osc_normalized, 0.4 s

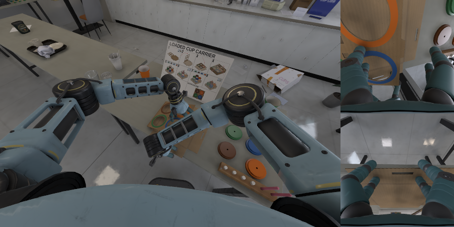R 315 49 10, 28 -13 -95, 41 91 0, 74, tips 18 -45 131, 19 45 131, -19 46 131, -19 -45 131. L 438 -35 106, -16 -35 -92, -37 -84 39, 112, tips 19 66 131, 19 -66 131, -19 -67 131, -19 66 131. Base. Head 6 56. Camera 121 7 629, 55 6 -83, 10 -100 0

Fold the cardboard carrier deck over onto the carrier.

[0.000, 0.002, 0.000, 0.000, 0.000, 0.000, -0.32, 0.000, 0.000, 0.000, 0.000, 0.000, 0.000, 0.000, 0.000, 0.000, 0.000, 0.000, 0.000, 0.098, 0.336, -0.141, -0.006, -0.008, 0.170, -1.00, 0.000, 0.000, 0.000, 0.000, 0.000, 0.000, 0.000, 0.000, 0.000, 0.000, 0.000, 0.000, 0.000, 0.000, 0.000, 0.000, 0.000]
